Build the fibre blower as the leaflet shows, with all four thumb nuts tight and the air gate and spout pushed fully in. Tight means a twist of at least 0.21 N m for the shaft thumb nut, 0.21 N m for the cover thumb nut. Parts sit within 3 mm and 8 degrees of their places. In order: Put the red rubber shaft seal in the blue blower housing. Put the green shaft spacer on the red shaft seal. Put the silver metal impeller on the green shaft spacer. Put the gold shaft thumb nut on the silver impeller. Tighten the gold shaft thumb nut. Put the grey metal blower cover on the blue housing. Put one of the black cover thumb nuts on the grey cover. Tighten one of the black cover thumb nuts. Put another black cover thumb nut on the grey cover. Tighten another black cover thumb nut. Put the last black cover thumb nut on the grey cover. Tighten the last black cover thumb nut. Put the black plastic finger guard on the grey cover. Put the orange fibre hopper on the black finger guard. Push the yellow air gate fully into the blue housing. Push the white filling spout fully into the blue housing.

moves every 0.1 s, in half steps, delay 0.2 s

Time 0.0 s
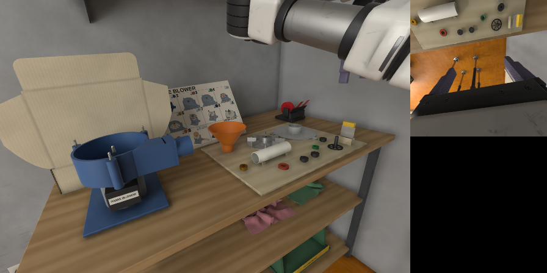C521 R610520389501600500586499552110e527477355

hold
B504503497
B515511490
B527519482
B532522479
B526519482
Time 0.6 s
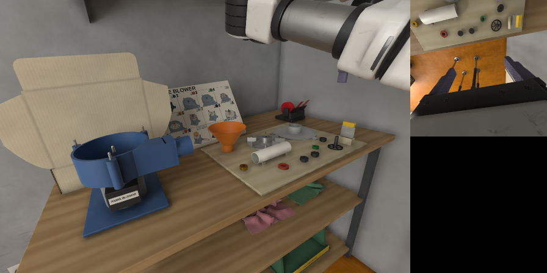C521 R609520391500600501587499550110e525477357

B514510491
hold
hold
hold
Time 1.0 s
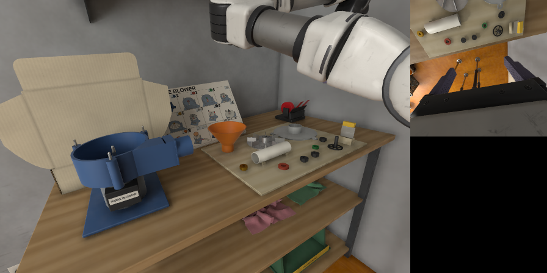C521 R604520396501600500589499546110e519477367

hold
hold
hold
R495500498500498500460
R485506497500494500460
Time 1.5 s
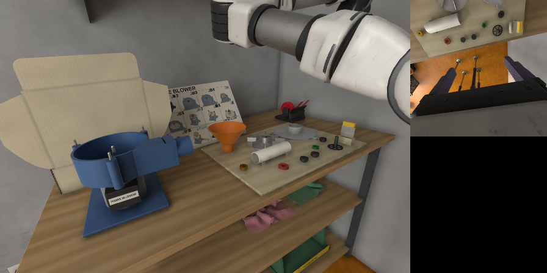C521 R604520395501600500589499546110e520477366

R468530494500488500460
R452558491500484500500
R443576489500482500460
R439584487500482500460e445538464
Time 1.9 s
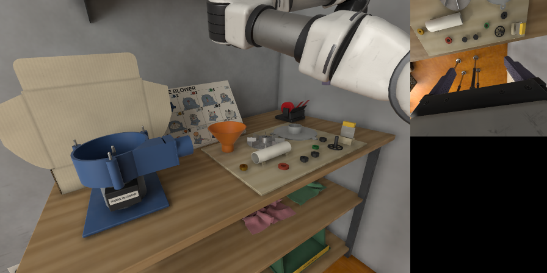C521 R601523395500600501586499551108e516478365

R438586485500482500471e447536460
R439588487498482501500e446540458
R440588489498482501500e455542461
R440586489500482500500e457542457
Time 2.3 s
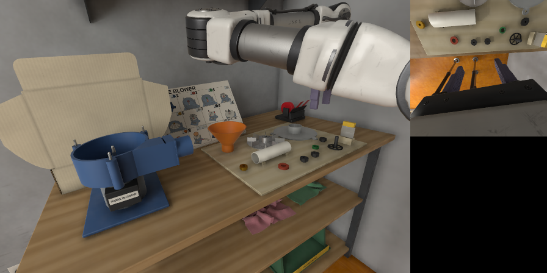C521 R588540392500600501579499562063e504486357

R439586487500482500500e457540453
R439586487500482500500
R442580488500482500500
R449572488500484500500
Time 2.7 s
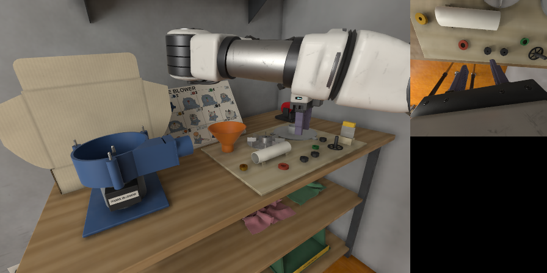C521 R575560390500600500569500572050e494496348

R462552493501488502500
R478532496501492502500
R490514498
hold
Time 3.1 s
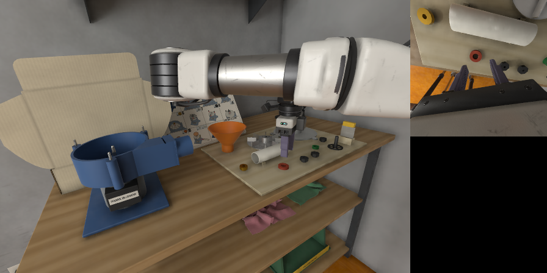C521 R564575387500600500561500580050e488504339

hold
R498508501
R498520501e501504502
R498534501e502514504
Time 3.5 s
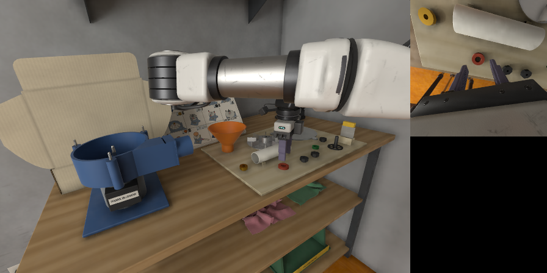C521 R562577387500600500559500580050e488505338

R498542501e499520503
R500538500e499516503
R499528498
R500514500
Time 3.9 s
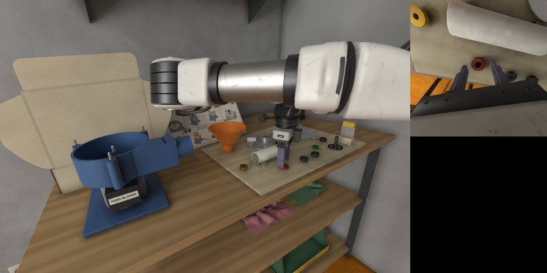C521 R562585387500600500559500580050e488507338

hold
hold
R500500500500500500497
hold
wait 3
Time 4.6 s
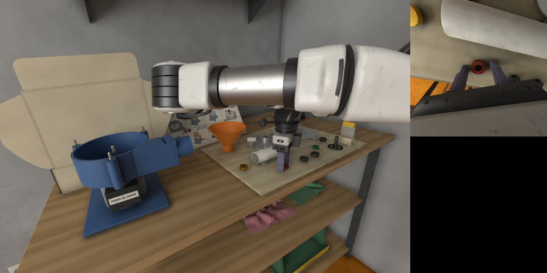C521 R562587387500600500559500580050e488509339

R500500500500500500497
hold
R500500500500500500497
hold
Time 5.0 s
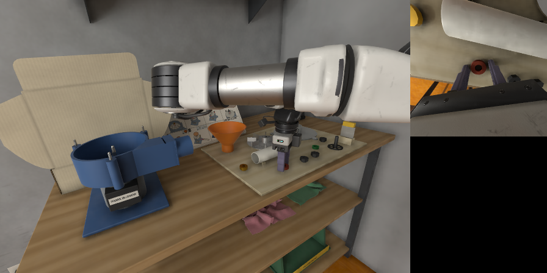C521 R562587387500600500559500580044e488509339

R500500500500500500497
hold
R500500500500500500497
hold
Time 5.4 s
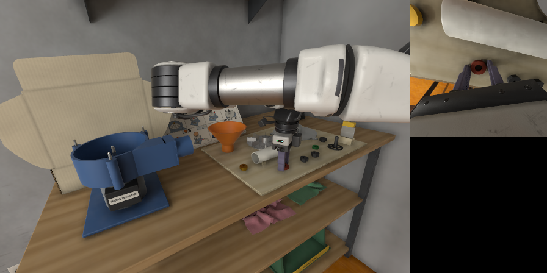C521 R562587387500600500559500580038e488509339

R500500500500500500497
hold
R500500500500500500497
hold
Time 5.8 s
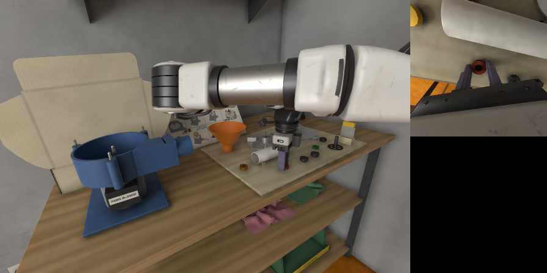C521 R562587387500600500559500580032e488509339

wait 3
R500486500
R500470500
R497446499
R495426498500498500500
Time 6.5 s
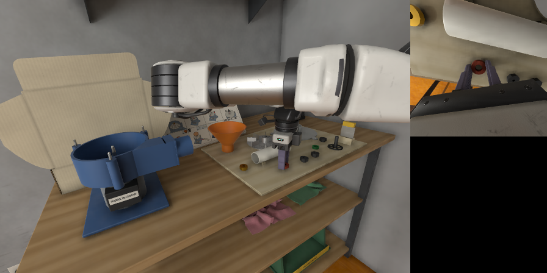C521 R562585387500600500559500580031e488509339

R485410497500496500500e492448477
R477402494500494500500e490444467
R462404493500494500500e487448455
R450412490497494499500
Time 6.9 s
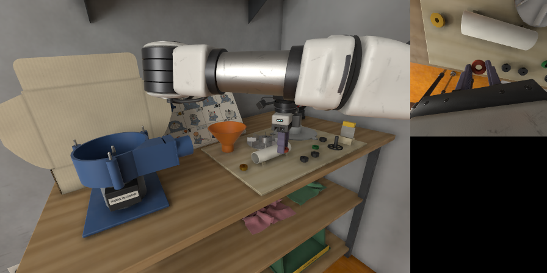C521 R560568387500600501558500582031e487501335

R433426488497492499500
R420438485500492500500
R410452484500492500500
R402466481500492500500e488490416
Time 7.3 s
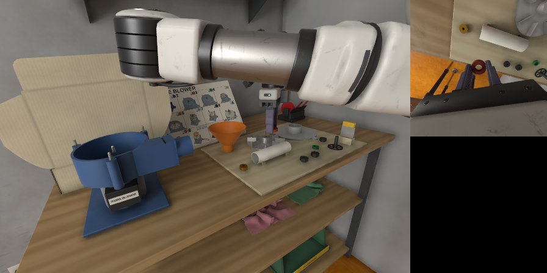C521 R547550384500600500553500585031e483492323

R399478480500494500500
R398484481498494501500
R399488480498494501500
R398488481500492500500
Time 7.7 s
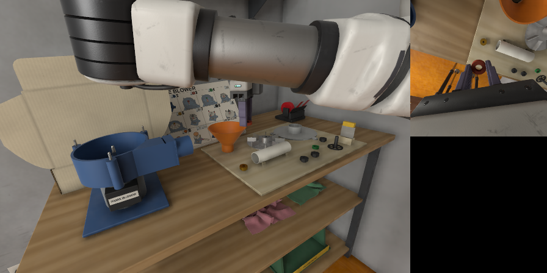C521 R526543380501600500549499587031e480491305

R398488481500492500500e502502443
R397488480501492502500e504500452
R399486480499494503500e504500455
R399486480500494500500e505500466
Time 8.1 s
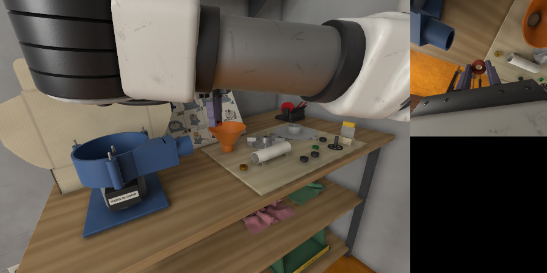C521 R504540376501600500544500590031e480493291

R398488481500492500500e504500473
R398488481501492502500e503500480
R398488481499494503500e502498487
R397488480498494501500e502496495
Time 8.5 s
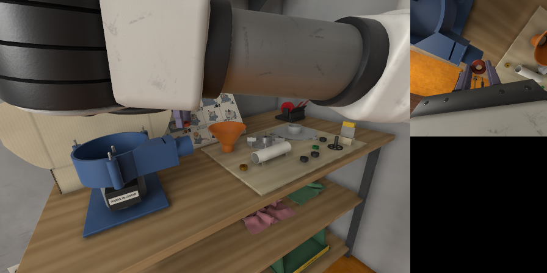C521 R482538372501600500539499592031e480493283

R399488480500492500500e501498497
R398490481501492502500e499500503
R398494481501494502500e498498513
R400498482500494500500e498498517
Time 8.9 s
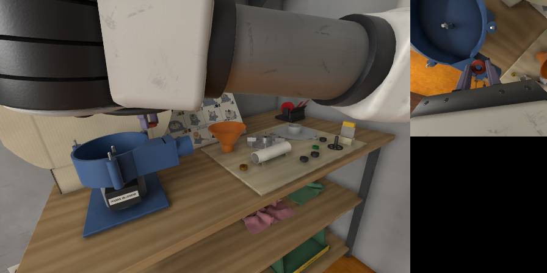C521 R459535368501600500534500594031e481493281

R410512484499492503500
R425524487499494503500
R459530495501496502500
R487528500
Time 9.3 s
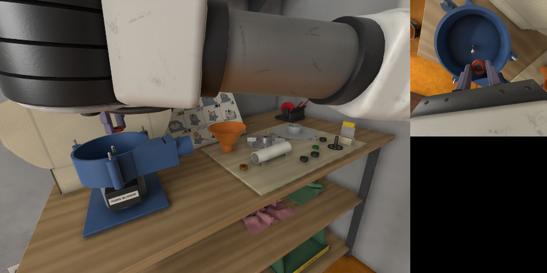C521 R437537363501600500529500596031e480494285

R498518501
hold
hold
hold
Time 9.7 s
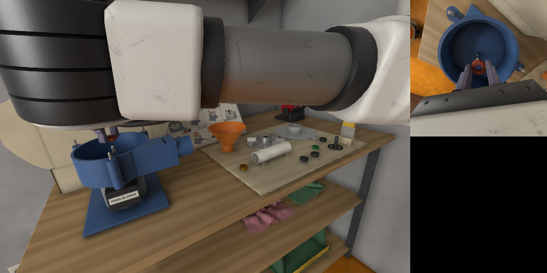C521 R435541363500600500528500596031e479497285

R503510501
R502520499
R502528499
R502534499e501510493
R500538500
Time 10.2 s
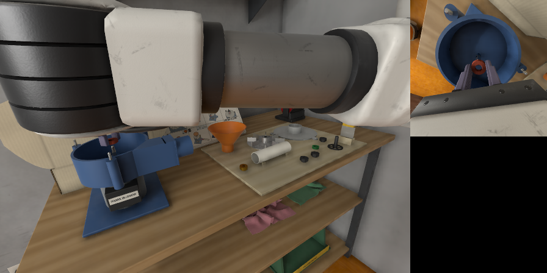C521 R435543363500600500528500596031e479498285

R500538500
R500538500
R500542500
R501544502
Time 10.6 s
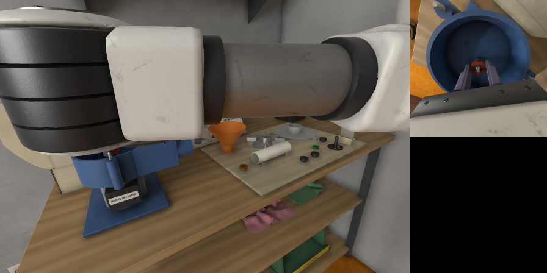C521 R435551363499600500529500596032e479501284

R500536500
R500524500
R501514502
R501506502
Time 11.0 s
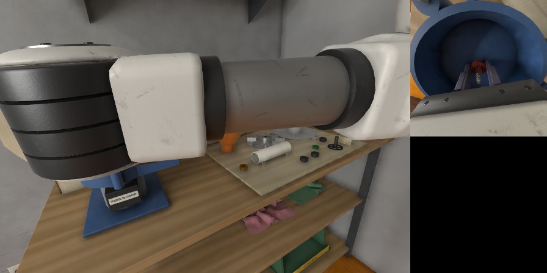C521 R435559363500600500528500596032e479505284

hold
hold
R500500500500500500513
hold
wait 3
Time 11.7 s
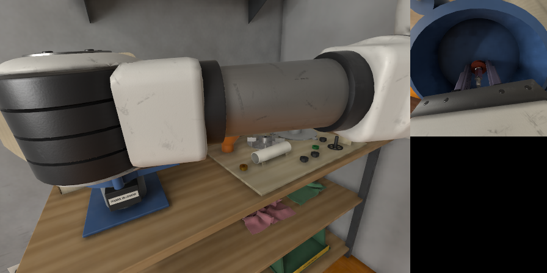C521 R435560363500600500528500596032e479507284

R500500500
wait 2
R500488500
R500470500e502478499
R500448500e500464504
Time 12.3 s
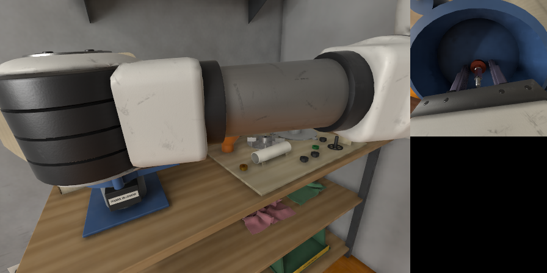C521 R435560363500600500528500596045e479507284

R500432500499500498497
R503422501
R508420503500500500500
R531420511e505458502
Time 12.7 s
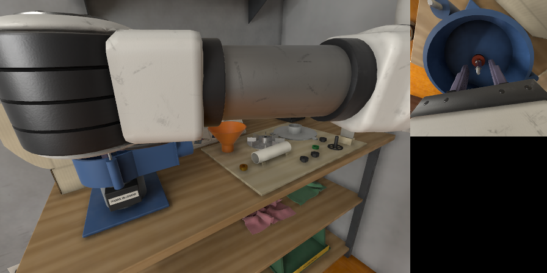C521 R435550363500600500528500596045e479500284

R558430519e506460499
R583458524e504476495
R597486530500498500500e503490496
R601508533
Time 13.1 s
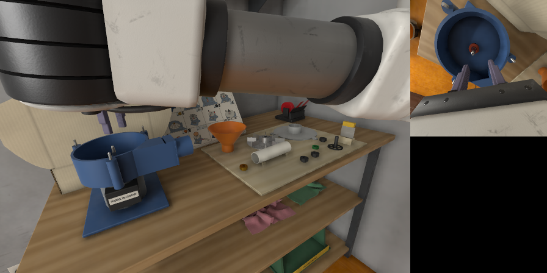C521 R442533365500600500528500596042e480492285

R601518533
R601524533499500498497e498502513
R601528533e497502520
R601528533e496506522
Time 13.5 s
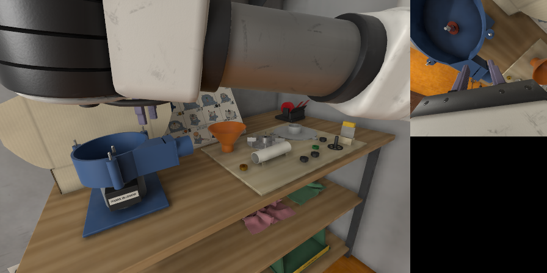C521 R463533372499600500528500596042e480492285

R601528533e495510530
R601528533e496506536
R601528533502498499500e497504542
R600528531e498504548
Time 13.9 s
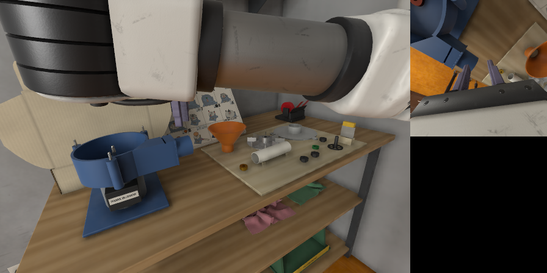C521 R485539379500600500528500596039e480492290

R600528531e500504556
R601528533
R601526533
R598526532500498500500
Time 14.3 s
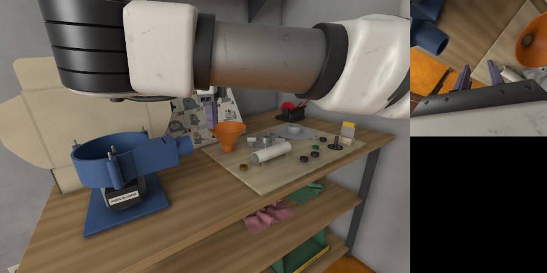C521 R507545386500600500527500596039e479493300

R598526532e515500580
R601528533e519500583
R601526533e526502588
R600526531e530508588
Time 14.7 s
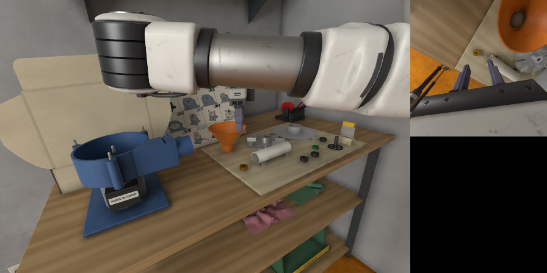C521 R529551393500600500526500597039e481494317

R598528532e534512586
R599528534e542510589
R601526533e548508588
R601526533500498500500
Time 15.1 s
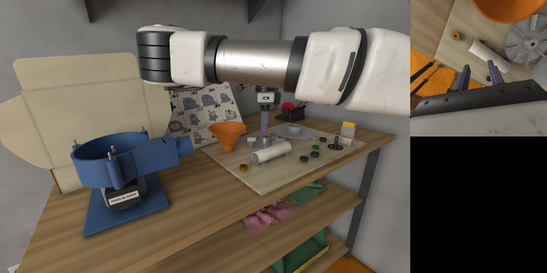C521 R551557400500600500526500597039e488495336

R600528531
R598528532
R599528534e570512574
R598532532e575512569
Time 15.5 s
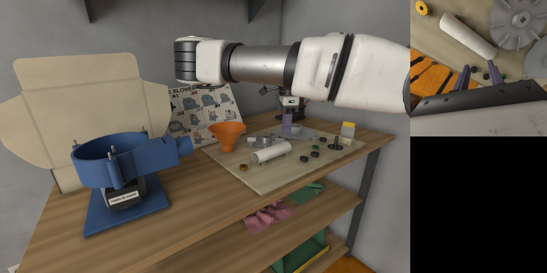C521 R573563407500600499525501597039e500498355

R595536531e573522561
R587544529e571530553
R574546525502498499500e563530542
R546540514e540524524
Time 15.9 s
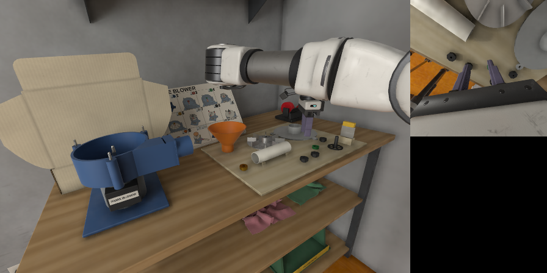C521 R594570414500600499525501597039e516502371

R522530507e516516510
R506516503
hold
hold
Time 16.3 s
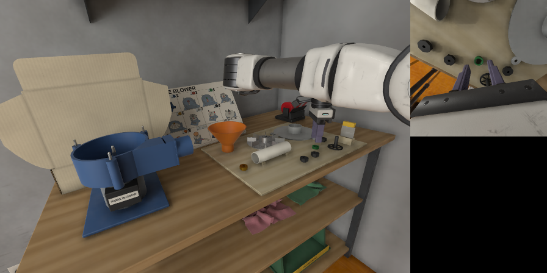C521 R605579418500600500524500597039e526507377

hold
R499506498
R498514496
R498526496
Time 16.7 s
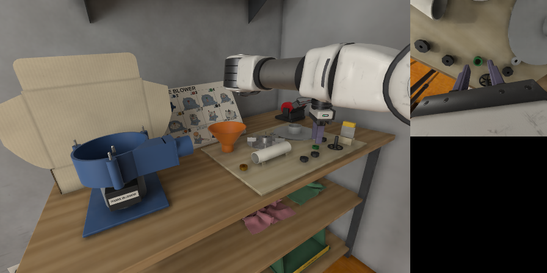C521 R606580418500600500524500597039e526508377

R499532498
R500528500
R500520500
hold
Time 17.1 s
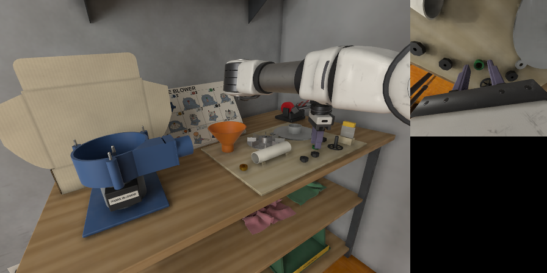C521 R605585417500600500524500597039e526511377

hold
R500500500500500500496
hold
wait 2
R500500500500500500496
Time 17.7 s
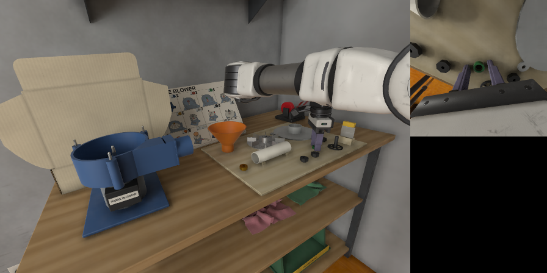C521 R605587417500600500524500597039e526512377

hold
R500500500500500500496
hold
R500500500500500500496
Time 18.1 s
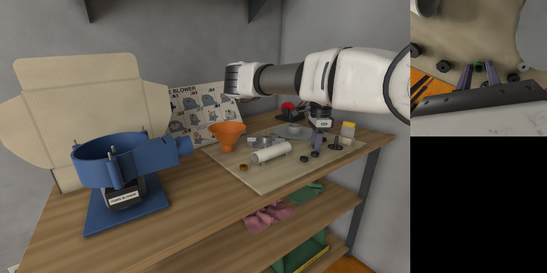C521 R605587417500600500524500597031e526512377

hold
R500500500500500500496
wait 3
R500486500
R500470500
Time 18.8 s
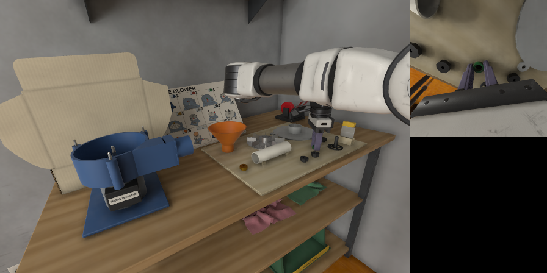C521 R605587417500600500524500597023e526512377

R492446497e489466497
R478426493
R454420486
R432428477e443458460
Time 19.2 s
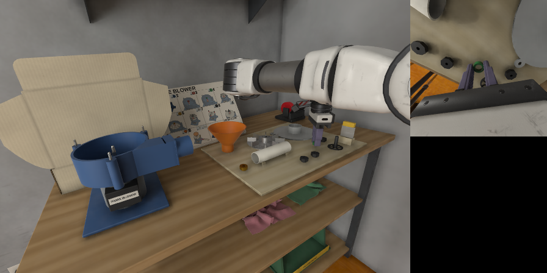C521 R605581417500600500524500597023e525508376

R415442472e428460445
R408454471e427474439
R405464469e428478432
R402472468e429482424
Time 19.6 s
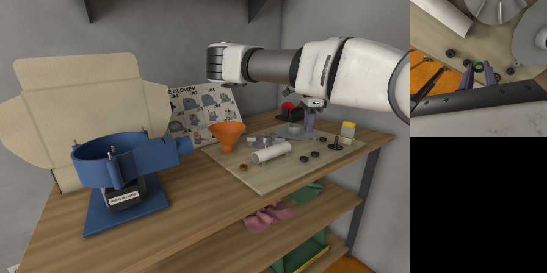C521 R591565413500600501524499597023e513499368

R400474469e433486420
R399476467e442490420
R399478467e447492417
R399478467e453492414
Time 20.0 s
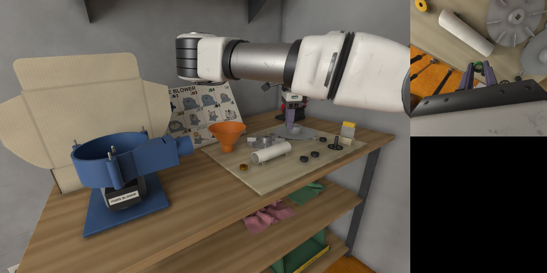C521 R570558406500600500524500597023e497496352

R400478469e459492413
R400478469e463498413
R402478468e468500413
R401478466e475496414
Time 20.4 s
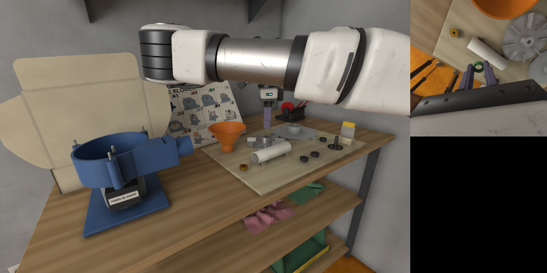C521 R548553399500600500524500597023e486494333

R399478467e481494417
R400476469e486496422
R400478469e491496428
R400478469e494500433
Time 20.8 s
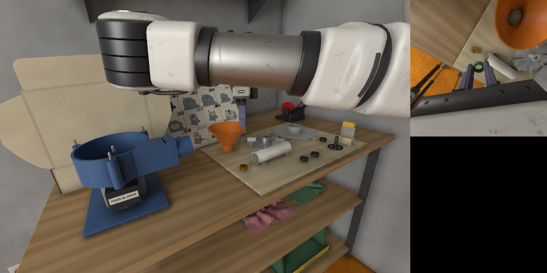C521 R526548392500600500524500597023e481494314

R400478469e497500438
R400478469500500500500e500498444
R399478467e502498447
R399476467e504494455
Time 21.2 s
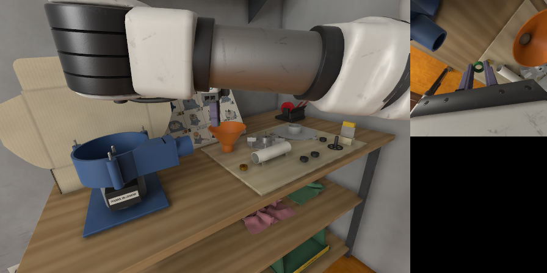C521 R504543385500600500524500597023e479494298

R400478469
R400478469
R400478469
R400478469e504490482
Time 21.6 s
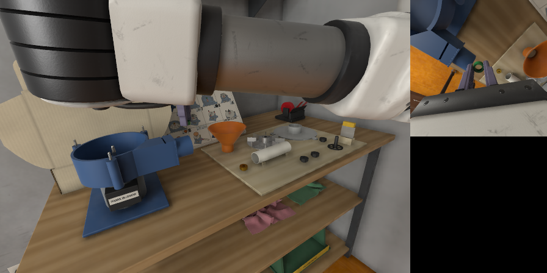C521 R482538378500600500524500597023e480493288

R399480467e503486489
R399482467e502492495
R399490467500500500500
R403502470
